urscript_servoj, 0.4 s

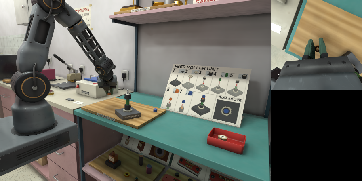R joints 10 10 133 73 27 69, 468 12 977, 50 35 -79, 59 -81 1, 16. Torso joints 508. Base. Camera -189 -694 1208, 77 60 -23, 62 -78 2
servoj([0.1693, 0.1712, 2.3290, 1.2794, 0.4627, 1.2096])
rq_move(212)
set_torso([0.508])
set_base([0.000, 0.000, 0.0000])

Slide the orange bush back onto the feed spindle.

servoj([0.3012, 0.0006, 2.2776, 0.9298, 0.5753, 1.6089])
rq_move(254)
set_base([0.000, 0.000, -0.0003])
